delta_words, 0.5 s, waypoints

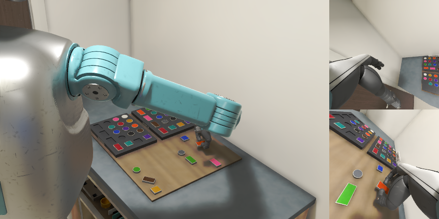R 155 800 1105, 1 100 0, -32 1 95, 8, tips 18 30 107, 18 62 108, 7 44 67. L -315 231 1178, 0 100 0, -10 0 -99, 96, tips 15 12 123, 21 -106 124, 4 -106 125. Base. Camera 830, 1 51 86, 100 -3 0

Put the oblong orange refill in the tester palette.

R left 97 up 17 away 27 cw 15 close 8t500506497i501493497m500500496 L right 0
